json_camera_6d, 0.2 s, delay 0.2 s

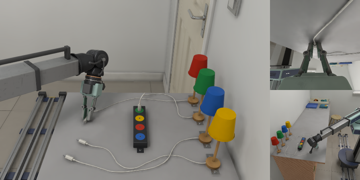R -190 102 1039, -18 98 5, 95 18 -25, 13. Camera 692, 1 -83 -56
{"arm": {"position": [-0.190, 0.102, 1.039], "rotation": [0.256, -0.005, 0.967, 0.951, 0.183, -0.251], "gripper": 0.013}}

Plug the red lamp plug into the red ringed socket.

{"arm": {"position": [-0.165, 0.073, 1.006], "rotation": [0.433, -0.215, 0.875, 0.889, 0.263, -0.375], "gripper": 0.000}}
